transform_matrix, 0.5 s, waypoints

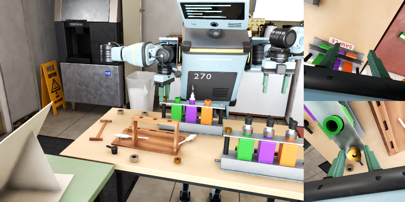R 360 -250 154, 0 0 -100, 88 -48 0, 40. L 500 200 251, 0 0 -100, 2 100 0, 62. Base. Camera 1571 -187 576, -94 -9 -34, -10 99 0
right matrix: 0.477 0.879 -0.001 0.360 0.879 -0.477 -0.004 -0.250 -0.004 0.001 -1.000 0.154; gripper: 0.040
left matrix: -1.000 0.015 0.001 0.500 0.015 1.000 0.002 0.200 -0.001 0.002 -1.000 0.251; gripper: 0.062
base: 0.000 0.000 0.000

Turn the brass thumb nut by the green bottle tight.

right matrix: 0.480 0.877 0.000 0.360 0.877 -0.480 -0.003 -0.250 -0.003 0.001 -1.000 0.154; gripper: 0.023
left matrix: -1.000 0.015 0.002 0.500 0.015 1.000 -0.006 0.200 -0.002 -0.006 -1.000 0.250
